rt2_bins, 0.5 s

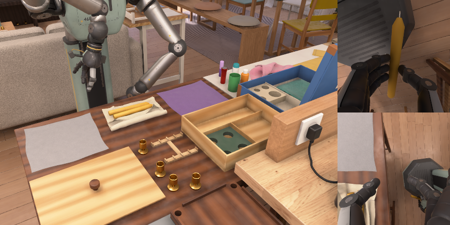R 369 -180 904, -2 -35 -94, -100 6 0, 56, tips 0 -38 145, 23 102 129, 0 36 146, -23 102 129. L 169 130 432, 1 0 -100, 41 91 0, 15, tips 0 17 145, 23 -15 147, 0 -16 146, -23 -16 146. Base. Camera 1503 -515 1505, -70 46 -55, 55 83 0

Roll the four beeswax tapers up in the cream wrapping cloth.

0 128 128 129 128 128 128 140 128 128 128 128 128 128 128 128 128 128 128 128 128 128 138 128 128 128 254 128 128 128 128 128 128 128 128 128 128 128 128 128 128 128
